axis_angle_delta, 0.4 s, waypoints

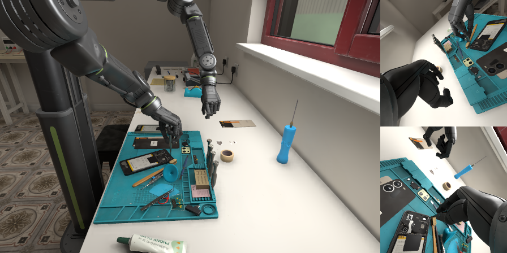R 305 -212 831, 2 -9 -100, 100 8 1, 1, tips 13 29 105, 19 39 105, 6 47 106, -8 35 52, -18 33 47. L 434 -70 845, -6 0 -100, -13 99 1, 14, tips 14 -21 91, 14 -59 92, 5 -37 63, -8 -33 55, -18 -33 50. Base. Camera 324 -808 1180, 6 89 -45, 100 -6 2

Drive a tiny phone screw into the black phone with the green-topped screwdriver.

right position: -0.3 -0.1 -0.1; rotation: 0.01 0.00 1.00 42.7; gripper: 0.0; thumb: 0.1 0.4 -0.1; index: 0.0 0.0 0.0; middle: 0.0 -0.3 -0.1; ring: 0.0 0.0 0.0; little: 0.0 0.0 0.0
left position: 0.0 0.0 0.0; rotation: -0.64 0.77 0.03 0.1; gripper: 1.4; thumb: 0.0 0.0 0.0; index: -0.1 0.1 0.0; middle: 0.0 0.0 0.0; ring: 0.0 0.0 0.0; little: 0.0 0.1 0.0
base: 0.0 0.0 0.0
